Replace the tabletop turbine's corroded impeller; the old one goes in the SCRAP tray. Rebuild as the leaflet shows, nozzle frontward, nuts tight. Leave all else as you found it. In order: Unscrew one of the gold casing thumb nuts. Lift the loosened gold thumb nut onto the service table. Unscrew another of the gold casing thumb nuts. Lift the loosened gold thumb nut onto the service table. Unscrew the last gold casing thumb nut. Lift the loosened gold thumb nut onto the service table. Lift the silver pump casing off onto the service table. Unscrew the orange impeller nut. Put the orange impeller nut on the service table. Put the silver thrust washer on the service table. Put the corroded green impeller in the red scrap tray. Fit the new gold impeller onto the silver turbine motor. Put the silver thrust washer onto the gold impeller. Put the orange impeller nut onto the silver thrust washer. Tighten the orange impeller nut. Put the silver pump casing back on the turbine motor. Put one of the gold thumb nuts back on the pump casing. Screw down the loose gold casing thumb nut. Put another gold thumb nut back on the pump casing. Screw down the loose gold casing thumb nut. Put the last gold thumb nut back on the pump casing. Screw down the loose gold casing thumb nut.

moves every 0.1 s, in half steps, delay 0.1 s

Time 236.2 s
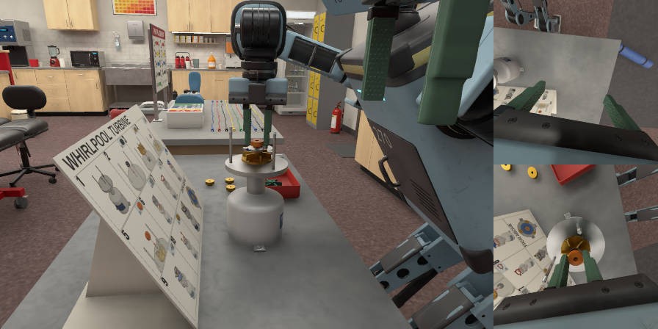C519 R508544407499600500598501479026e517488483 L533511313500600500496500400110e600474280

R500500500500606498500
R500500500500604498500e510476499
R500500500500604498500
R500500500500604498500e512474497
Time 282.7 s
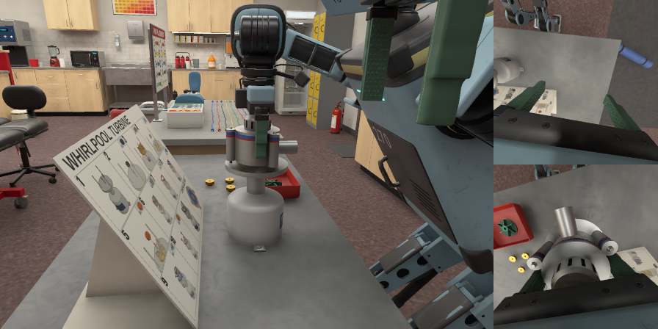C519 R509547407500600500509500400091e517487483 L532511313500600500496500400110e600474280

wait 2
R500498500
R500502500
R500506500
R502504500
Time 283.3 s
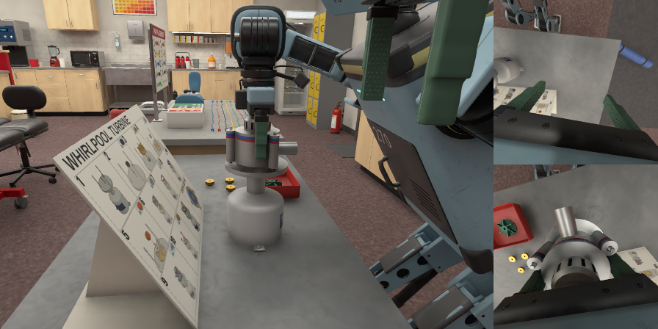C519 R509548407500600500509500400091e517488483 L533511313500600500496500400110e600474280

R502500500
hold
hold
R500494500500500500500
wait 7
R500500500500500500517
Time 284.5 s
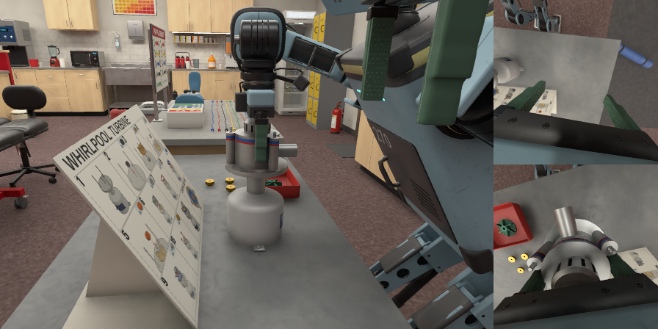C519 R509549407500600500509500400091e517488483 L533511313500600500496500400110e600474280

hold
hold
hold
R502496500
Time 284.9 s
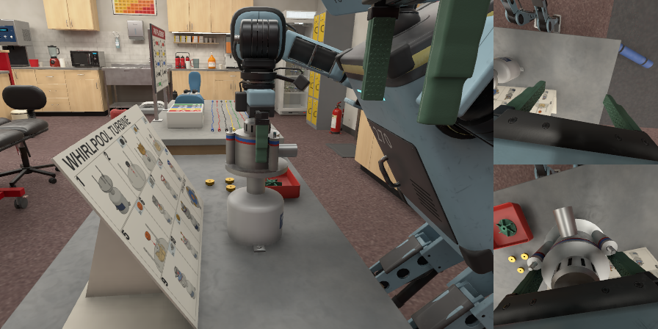C519 R509548407500600500509500400108e517488483 L533511313500600500496500400110e600474280

R502474500
R500448500
R500428500
R500420500
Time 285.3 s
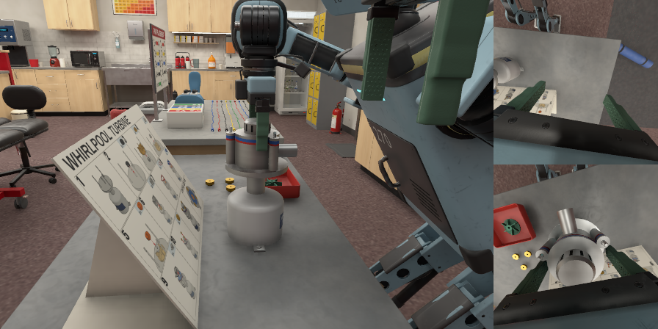C519 R509541407500600500509500400108e518486483 L533511313500600500496500400110e600474280

R500434500e514466495
R500458500
R500480500
hold
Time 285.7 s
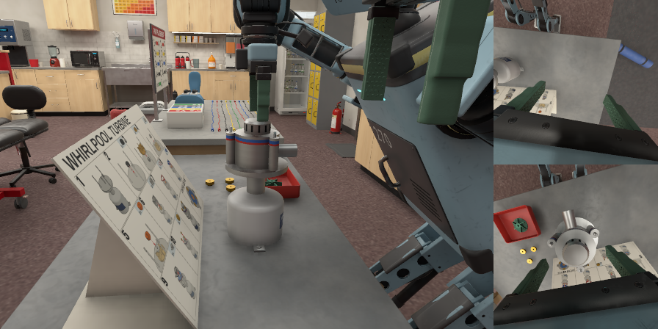C519 R509528407500600500509500400108e521479482 L533511313500600500496500400110e600474280

R500500500
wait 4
R498502500
hold
hold
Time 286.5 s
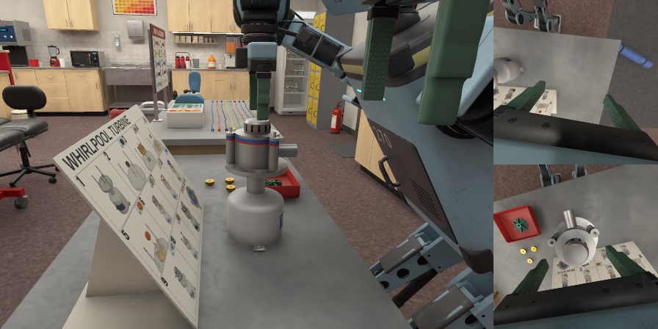C519 R509528407500600500509500400108e521479482 L533511313500600500496500400110e600474280

R500500504500500500460
R490498523500496500460
R477498551500490500460
R461496582500484500460
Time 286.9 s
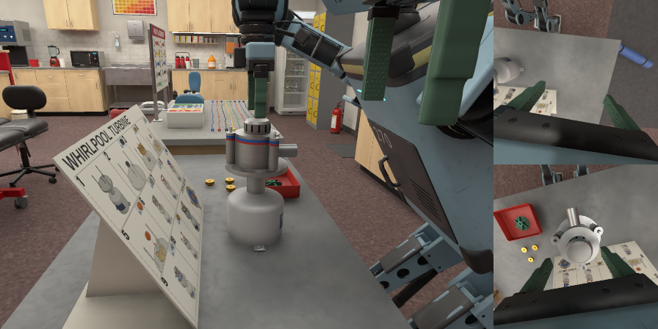C519 R507528410500600500512500401083e521479484 L533511313500600500496500400110e600474280

R449496603500478500461e508518587
R447496613500476500500e516514589
R446496615500476500500
R446496615500476500500
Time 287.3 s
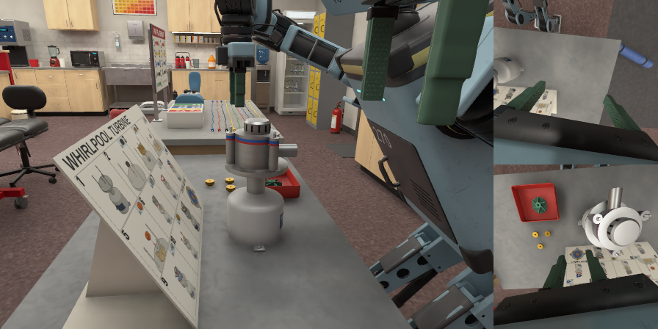C519 R497527433500600500528500404037e523483501 L533511313500600500496500400110e600474280

R444498615500476500500
R444506615500474500500e524522564
R449520609502472500500e524524558
R454548597502470500500e521534551
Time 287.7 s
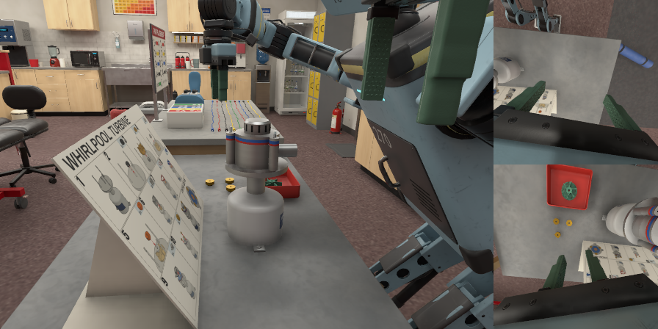C519 R485528458500600499546499411037e527489518 L533511313500600500496500400110e600474280

R461576580500468502500
R475602552500468502500
R486618529502472500500
R495624510502474500500
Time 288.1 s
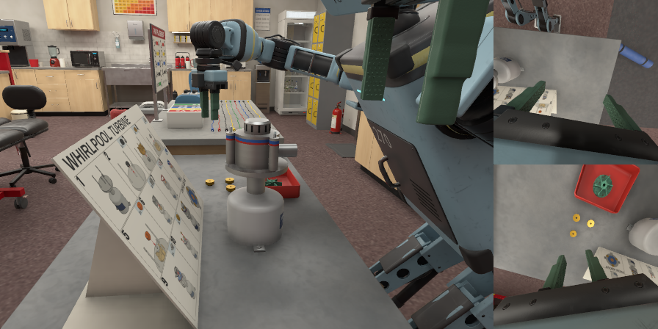C519 R478546473500600500565499424037e531499527 L533511313500600500496500400110e600474280

R500624502500476502500e497554508
R500616500500478502500e498548504
R500602500500482500500e498540500
R500578498500490500500
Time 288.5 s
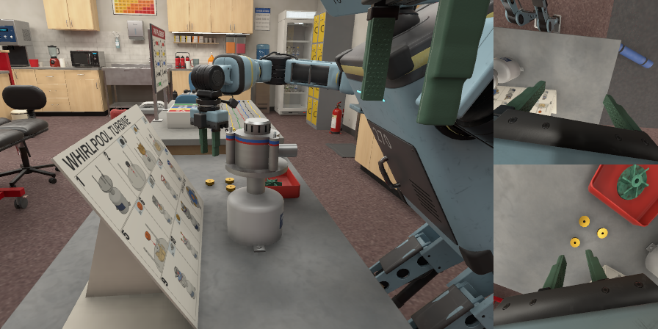C519 R478573474500600500578500437037e530511529 L533511313500600500496500400110e600474280

R500552498
R502528500
hold
R500500500
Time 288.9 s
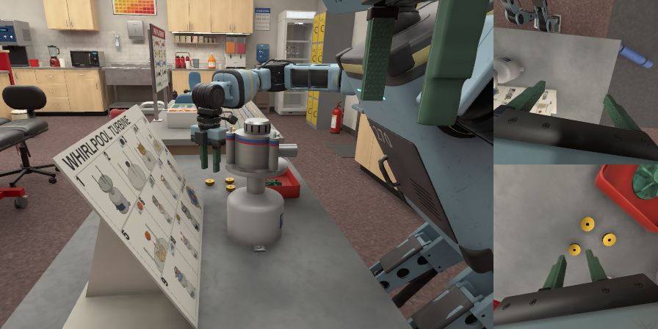C519 R478582474500600500579500439037e530516529 L533511313500600500496500400110e600474280

hold
hold
R496522502
R494544502
R496550502
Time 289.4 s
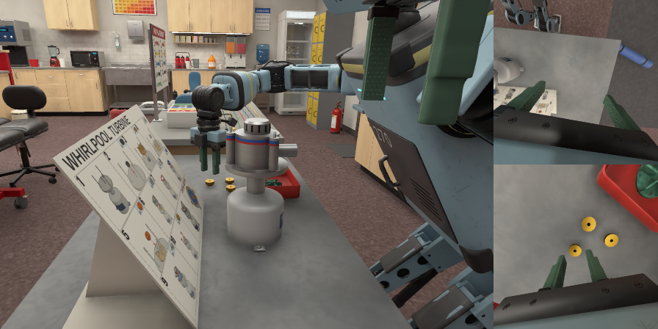C519 R477586474500600500579500439037e529517528 L533511313500600500496500400110e600474280

R500542500
R500524500
hold
hold
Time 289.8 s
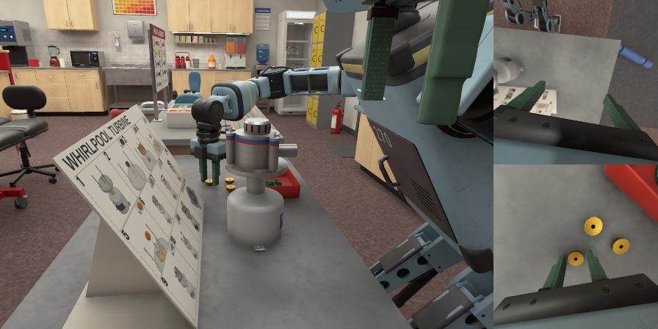C519 R477593474500600500579500439037e529522527 L533511313500600500496500400110e600474280

hold
hold
R500500500500500500479
hold
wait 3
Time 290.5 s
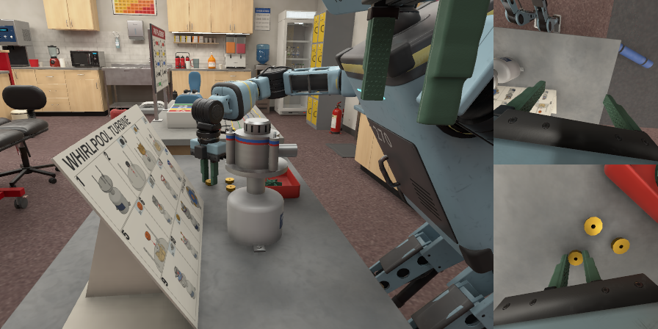C519 R477593474500600500579500439025e529522527 L533511313500600500496500400110e600474280

hold
R500474500500494500500
R500442500500482500500
R500410500498450502500e503454508
R500392500500420500500e504444506
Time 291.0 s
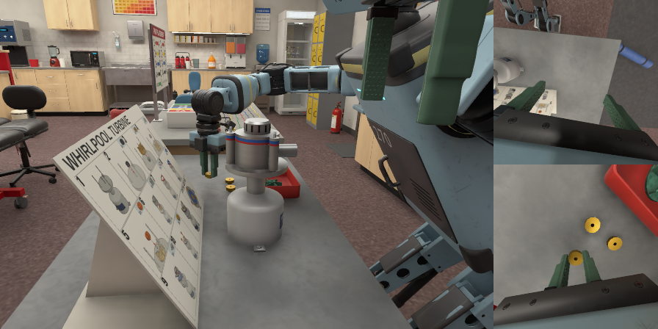C519 R477584474500600500586500448025e529519528 L533511313500600500496500400110e600474280

R500380500500404500500e504442502
R500378500500400500500
R500376500500398500500
R502380498500398500500
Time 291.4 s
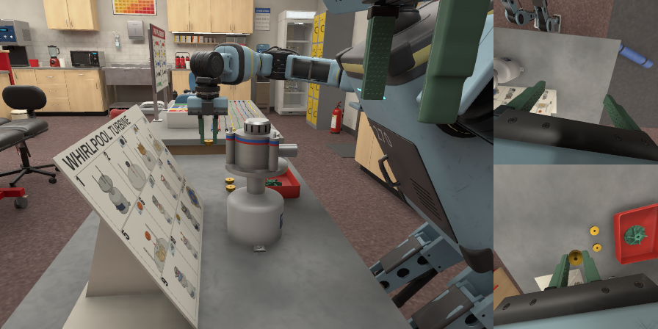C519 R477558474500600500598500518025e530507529 L533511313500600500496500400110e600474280

R507384490500396502500e499452486
R515396479500394502500e497454482
R526414464502392500500e493466478
R535432452502392500500e492466473
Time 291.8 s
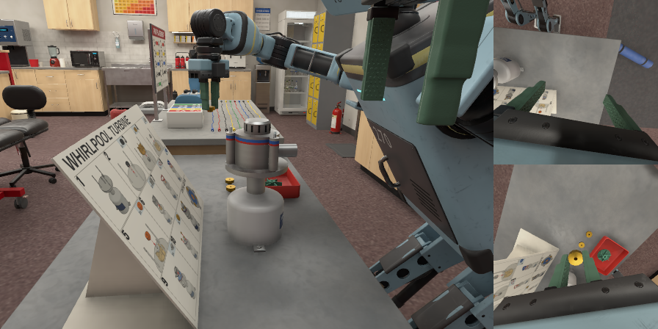C519 R479534471499600500556501583025e530497527 L533511313500600500496500400110e600474280

R548452435500392500500e496460474
R559468422498392500500e492466469
R566484410500394500500e481488461
R571496402500396500500e473500452
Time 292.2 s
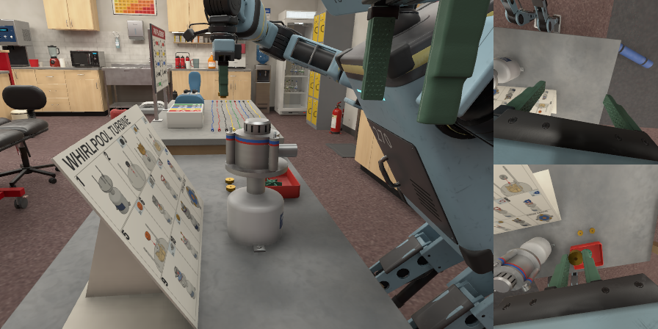C519 R491524456500600500477500597025e529490520 L533511313500600500496500400110e600474280

R573502401500400500500e472500444
R575502401498400498500e472498436
R572502405498402498500e473500430
R566504412498412500500e475504428
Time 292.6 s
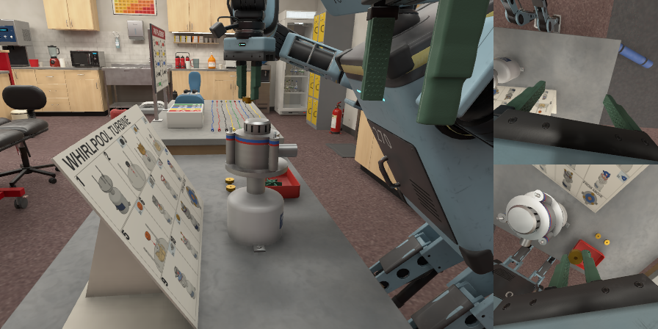C519 R506524434500600500416500554025e522489508 L533511313500600500496500400110e600474280

R546512439498438500500e481510449
R524522468500468500500e488516473
R507518490500488500500e495510490
Re500502502
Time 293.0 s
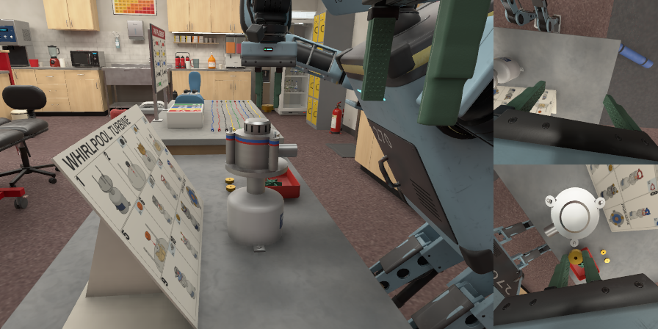C519 R515528422500600500401500516025e518491497 L533511313500600500496500400110e600474280

R500500500
hold
hold
hold
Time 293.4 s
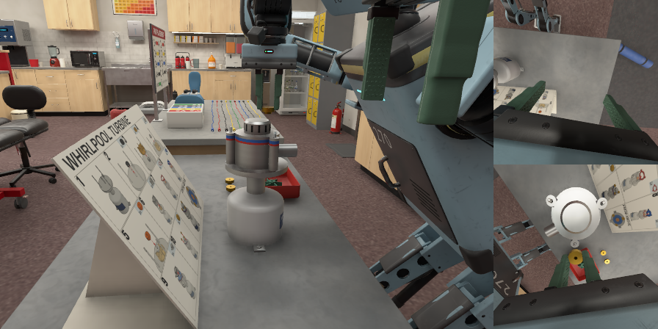C519 R515528422500600500401500516025e518491496 L533511313500600500496500400110e600474280

R498510494
R497518486
R497520484
R499516490
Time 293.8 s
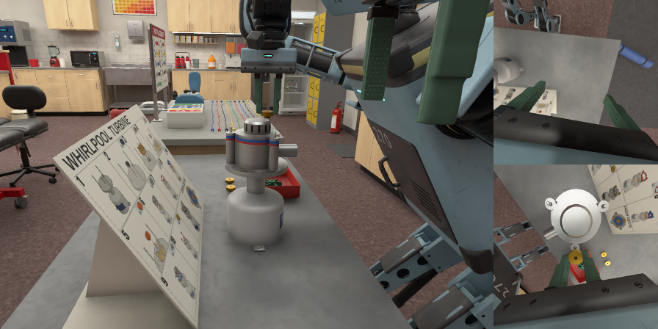C519 R514530420500600500401500516025e517492495 L533511313500600500496500400110e600474280

R500514496498500500500
R500512500
hold
hold
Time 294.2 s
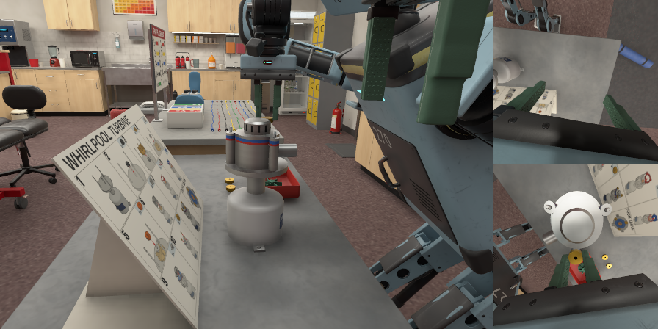C519 R514533419500600499401500516025e517494494 L533511313500600500496500400110e600474280

hold
R500506500
R500512500
hold
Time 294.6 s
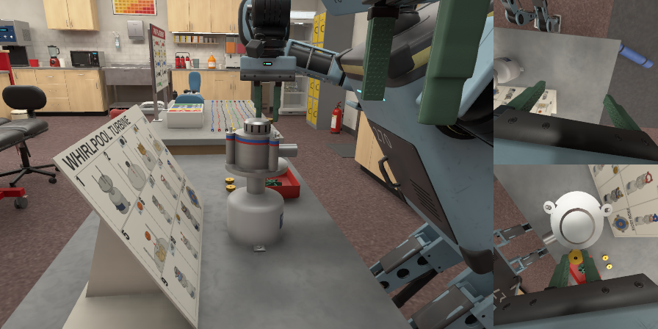C519 R514534419500600499401500516025e517495495 L533511313500600500496500400110e600474280

hold
R500508502502544498500e504488504
R500508502502586498500e506480502
R500508502502602498500e506482502
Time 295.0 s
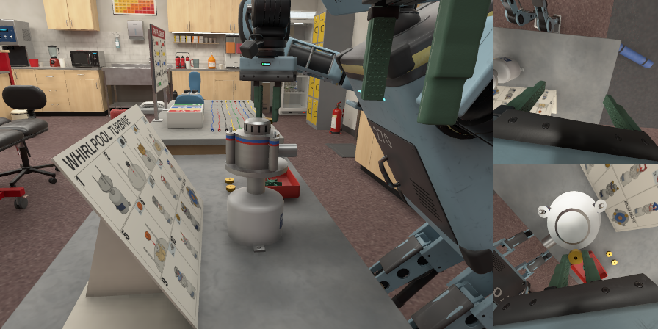C519 R514534419500600499407500537025e517493495 L533511313500600500496500400110e600474280

R500508502502604498500e508478503
R500508502502604498500e508478503
R500508502502604498500e508478501
R500508502502606498500e508478501
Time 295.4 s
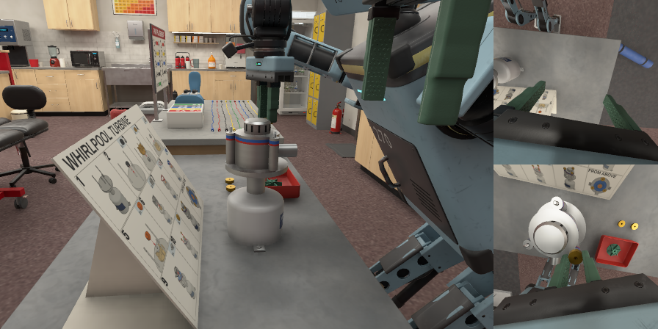C519 R514534419500600499460501592025e519488495 L533511313500600500496500400110e600474280

R500508502502604498500e510476501
R500508502502604498500e510476501
R500508502502606498500e510476499
R500508502502604498500e512472497
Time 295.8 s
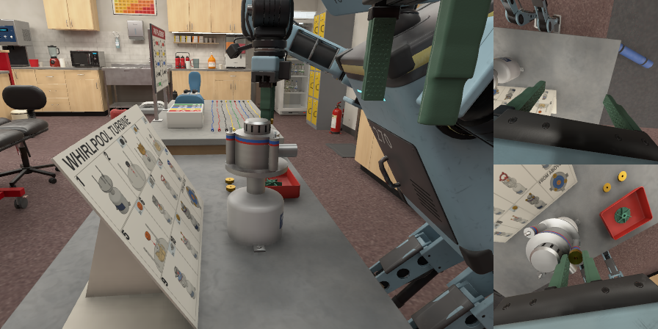C519 R514534419500600499536501593025e521483496 L533511313500600500496500400110e600474280

R500508502502604498500e512474497
R500508502502604498500e512474497
R500508502502604498500e514472495
R500508502502604498500e516470495
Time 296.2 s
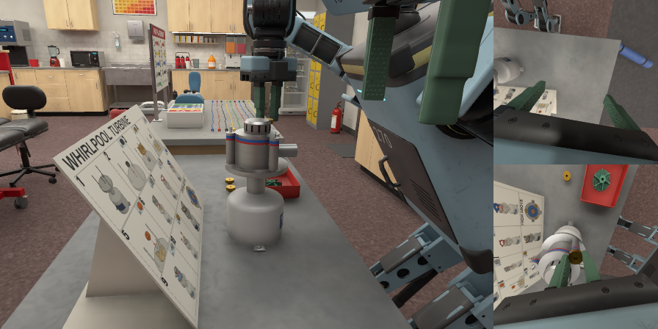C519 R514534419499600499591501541025e524476495 L533511313500600500496500400110e600474280

R500508502502604498500e516470493
R500508502502602498500e517470491
R500508502500602498500e510482495
R500508502500600498500e504494498
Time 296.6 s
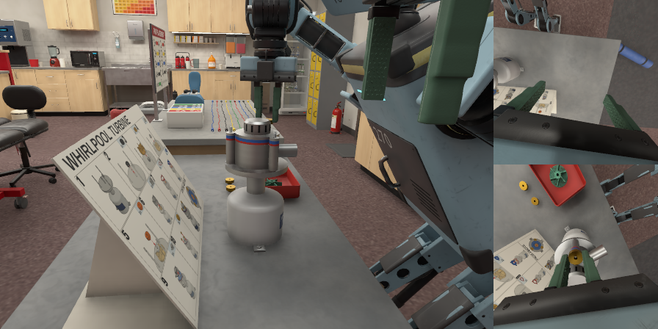C519 R514534419499600499594501465025e528469494 L533511313500600500496500400110e600474280

R500508502500598496500e496506500
R500508502500598496500e496506502
R500508502502600498500e494508500
R500508502502600498500
